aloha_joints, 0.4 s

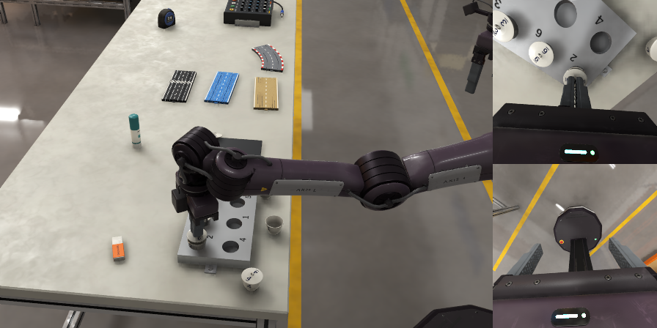R joints 143 17 -93 114 -78 51 -168, 307 8 256, 0 0 -100, 0 -100 0, 110. L joints 59 47 39 34 -41 -105 -122, 480 714 68, 8 -3 -100, -96 26 -9, 2. Torso joints 649. Camera -151 1139 797, 60 -53 -60, -64 -77 3
[1.035, 0.820, 0.679, 0.590, -0.709, -1.829, -2.135, 0.02, 2.499, 0.290, -1.616, 1.992, -1.361, 0.897, -2.931, 1.00, 0.649]

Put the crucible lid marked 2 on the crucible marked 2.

[1.016, 0.818, 0.685, 0.588, -0.714, -1.812, -2.131, 0.00, 2.499, 0.290, -1.616, 1.992, -1.361, 0.897, -2.931, 1.00, 0.649]
